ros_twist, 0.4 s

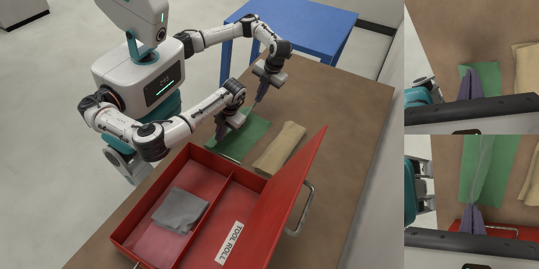R 388 12 95, -15 2 -99, 99 -7 -15, 2. L 415 290 103, -15 1 -99, 99 -7 -15, 2. Base. Camera 711 -583 904, -36 54 -76, 82 57 1

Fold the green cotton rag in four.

right_twist: {linear: {x: 0.060, y: -0.004, z: -0.061}, angular: {x: 0.01, y: 0.24, z: 0.00}}
right_gripper: {position: 0.000}
left_twist: {linear: {x: 0.063, y: -0.006, z: -0.069}, angular: {x: 0.03, y: 0.23, z: 0.00}}
left_gripper: {position: 0.000}
cmd_vel: {linear: {x: 0.000, y: 0.000}, angular: {z: 0.000}}
